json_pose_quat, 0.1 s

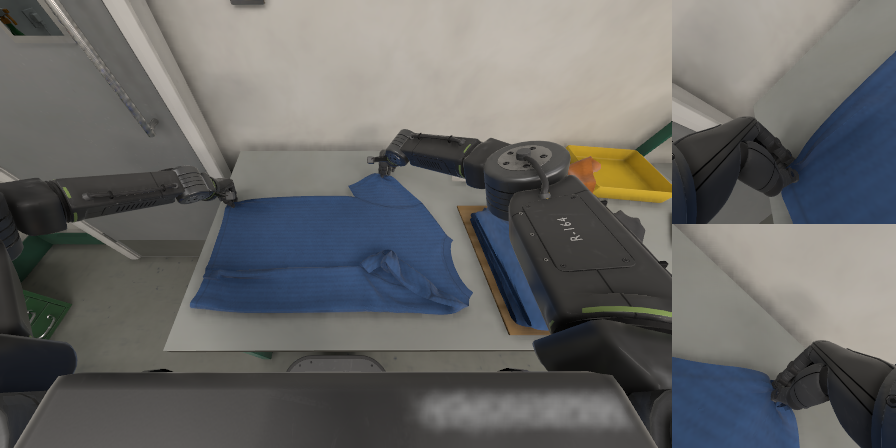R 719 -159 176, 3 0 -100, 100 0 3, 0, tips 12 32 105, 18 41 105, 3 38 105, -11 38 103, -23 40 92. L 596 324 166, 3 0 -100, -100 0 -3, 0, tips 12 -26 104, 18 -38 104, 3 -38 105, -11 -39 103, -24 -40 92. Base. Head 0 54. Camera 127 1 704, 58 0 -82, 0 -100 0
{"right": {"position": [0.719, -0.159, 0.176], "rotation": [0.010, 0.707, 0.707, 0.010], "gripper": 0.000, "thumb": [0.012, 0.032, 0.105], "index": [0.018, 0.041, 0.105], "middle": [0.003, 0.038, 0.105], "ring": [-0.011, 0.038, 0.103], "little": [-0.023, 0.040, 0.092]}, "left": {"position": [0.596, 0.324, 0.166], "rotation": [0.010, -0.707, 0.707, -0.011], "gripper": 0.000, "thumb": [0.012, -0.026, 0.104], "index": [0.018, -0.038, 0.104], "middle": [0.003, -0.038, 0.105], "ring": [-0.011, -0.039, 0.103], "little": [-0.024, -0.040, 0.092]}, "base": [0.000, 0.000, 0.000], "head": [-0.002, 0.951]}

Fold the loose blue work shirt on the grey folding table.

{"right": {"position": [0.713, -0.159, 0.192], "rotation": [0.016, 0.707, 0.707, 0.015], "thumb": [0.017, 0.068, 0.085], "index": [0.015, 0.022, 0.095], "middle": [0.005, 0.028, 0.100], "ring": [-0.011, 0.039, 0.103]}, "left": {"position": [0.594, 0.324, 0.175], "rotation": [0.019, -0.707, 0.707, -0.020], "thumb": [0.016, -0.058, 0.089], "index": [0.015, -0.022, 0.094], "middle": [0.004, -0.028, 0.100], "ring": [-0.011, -0.039, 0.102]}}
